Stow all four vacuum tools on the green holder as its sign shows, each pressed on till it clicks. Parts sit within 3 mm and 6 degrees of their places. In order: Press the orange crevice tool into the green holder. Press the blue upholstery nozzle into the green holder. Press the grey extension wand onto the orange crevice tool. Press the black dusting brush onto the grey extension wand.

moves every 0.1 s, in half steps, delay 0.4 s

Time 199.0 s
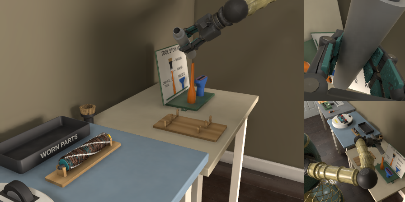C520 R534540538429554544481424563044e663482590

R502482510484524521500
R501486507484526521500
R501486507483526523500
R500484509483524523500
R502484510484524521500
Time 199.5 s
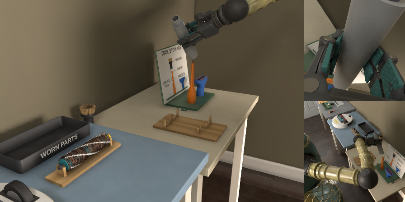C520 R534536541429548552512435575044e662484590

R503486508484524521500
R501486507483524523500
R503486508483524523500
R505486509484526521500
R503486508484526521500e481510498
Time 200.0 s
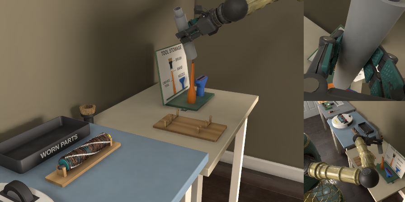C520 R534532544433542562542454578044e659485590

R502486505483524523500
R504488506483524523500
R504488506486524522500
R502488505488520519500
R502490505489516515500
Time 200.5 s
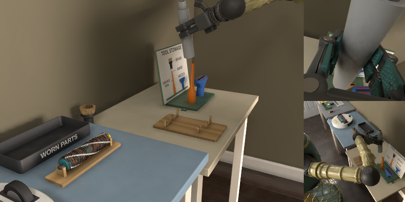C520 R535528546440539570568478570044e655487590

R503494503494510508500
hold
hold
hold
hold
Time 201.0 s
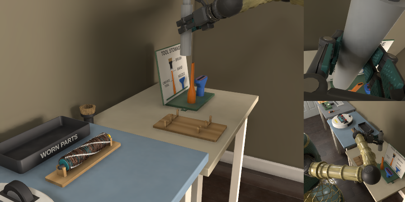C520 R536525548447538576582500558044e651489589

R502498496
hold
hold
hold
R515508520
R532516542
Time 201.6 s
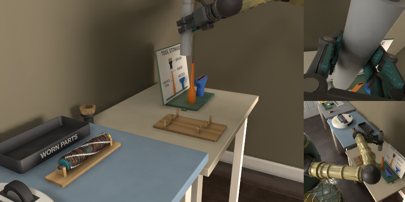C520 R536525548447537576582500557044e651489589

R543522556
R542526555
R529534539
R517540521
R506544507
R500550500
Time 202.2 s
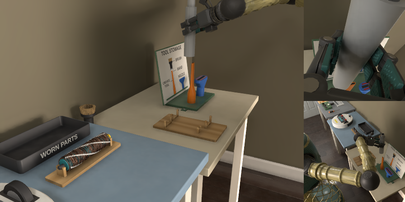C520 R542528556447537576582500557044e661493592

R501560498
R501572498
R501584498
R498588499e481538503
R498578499e482532501
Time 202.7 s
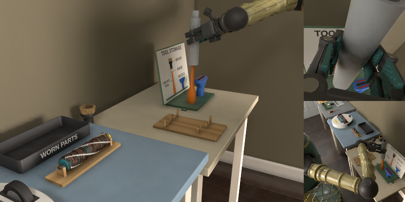C520 R546540562447537576582500557044e668499594

R501562498e485520500
R502548496500500500500e486520498
R502542496e487514499
R498538499e489512500
R498538499e489514500
